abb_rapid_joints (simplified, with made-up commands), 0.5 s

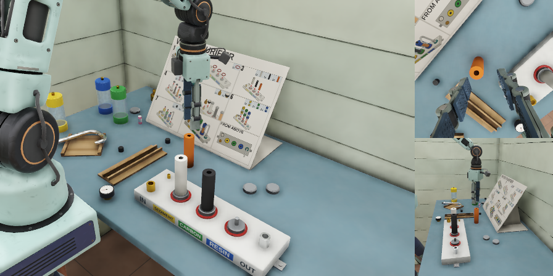R joints -21 21 -22 108 9 53 23, 482 19 1011, 0 0 -100, -48 -88 0, 48. Torso joints 377. Base. Camera -151 -564 1471, 66 54 -52, 66 -75 4
MoveAbsJ [-20.8,21.2,-22.1,107.9,9.5,52.7,22.9], v10, fine, tool0;
g_MoveTo 47.7;
Set_torso [377.3];
Set_base [0.0,0.0,0.0];

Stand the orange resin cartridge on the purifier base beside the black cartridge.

MoveAbsJ [-20.4,25.2,-20.4,107.8,11.3,48.8,22.0], v80, fine, tool0;
Set_base [-0.1,0.0,0.0];
